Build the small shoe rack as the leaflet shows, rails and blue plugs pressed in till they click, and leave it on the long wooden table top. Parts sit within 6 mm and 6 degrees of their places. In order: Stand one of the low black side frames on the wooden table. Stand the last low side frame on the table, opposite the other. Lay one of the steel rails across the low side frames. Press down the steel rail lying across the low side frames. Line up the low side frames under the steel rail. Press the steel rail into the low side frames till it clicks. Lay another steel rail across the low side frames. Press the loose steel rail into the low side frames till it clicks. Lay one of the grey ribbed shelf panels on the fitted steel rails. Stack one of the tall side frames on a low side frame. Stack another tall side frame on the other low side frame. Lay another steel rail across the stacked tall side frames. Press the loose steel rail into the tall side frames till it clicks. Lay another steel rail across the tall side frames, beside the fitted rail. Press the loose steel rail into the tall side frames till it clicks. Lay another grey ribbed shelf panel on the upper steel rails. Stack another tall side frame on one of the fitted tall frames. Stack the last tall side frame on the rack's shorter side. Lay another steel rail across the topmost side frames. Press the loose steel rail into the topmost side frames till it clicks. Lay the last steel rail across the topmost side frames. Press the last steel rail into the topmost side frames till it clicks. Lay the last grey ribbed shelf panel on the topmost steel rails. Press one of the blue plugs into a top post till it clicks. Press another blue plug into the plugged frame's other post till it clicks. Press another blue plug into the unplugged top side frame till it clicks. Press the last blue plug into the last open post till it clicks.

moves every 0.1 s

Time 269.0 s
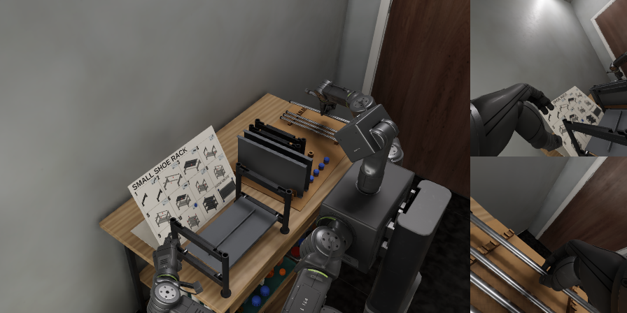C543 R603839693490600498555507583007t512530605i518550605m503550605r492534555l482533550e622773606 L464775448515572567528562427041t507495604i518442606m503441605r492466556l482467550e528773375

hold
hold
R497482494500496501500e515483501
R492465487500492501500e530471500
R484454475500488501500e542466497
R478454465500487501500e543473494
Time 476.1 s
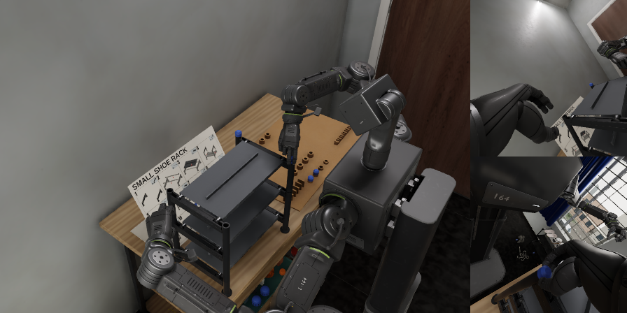C543 R549769537501600496481497402016t512526604i520555605m505554605r492536547l482535543e610736605 L462748453512573567521564426031t508482604i518439605m504438605r492466556l482467550e524754378

hold
R502502501
Rt503520493i499489497
Rt503520492m500489495
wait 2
Rt501510497i499494498m500495498
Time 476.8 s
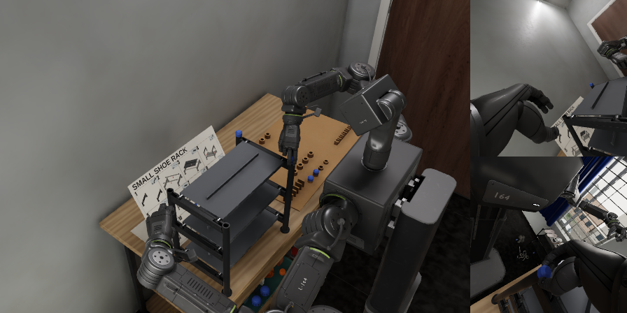C543 R549769537501600496481497402017t512526604i521556605m505555605r492536547l482535543e610736605 L462748453512573567521564426031t508482604i518439605m504438605r492466556l482467550e524753378

Rt499500500i499500500m499500500
Rt500499500i500501500m500501500
Rt500498500i500501500m500501500
Rt500498500i500502500m500502500
Rt500497500i500502500m500502500
R502500500t500491500i499509500m500509500r500499503l500500502
Rl500499502
Rt501493500i499505500m500506500r500498506l500498505
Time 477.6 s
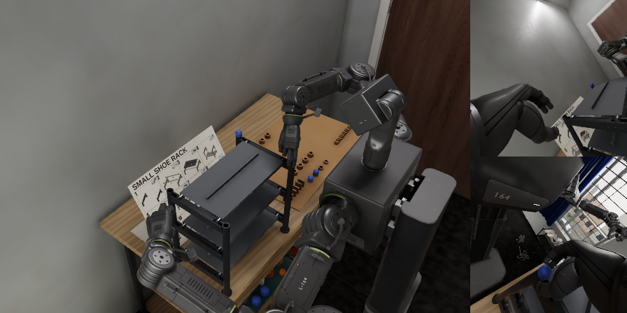C543 R549770537501600497481497402036t512516604i520565605m505564605r492535549l482534544e610736605 L462748453512573567521564426031t508482604i518439605m504438605r492466556l482467550e524753378

Rm500501500r500500503l500499503
Ri500499500r500500503
Rr500500502l501500501
Rl501500501
Rr500500502
Rt500500501l500500501
Rr500500501l500500501
R502498501t500499500i500501500m500501500r500499501l500500501e500495499 L504499500500500499500
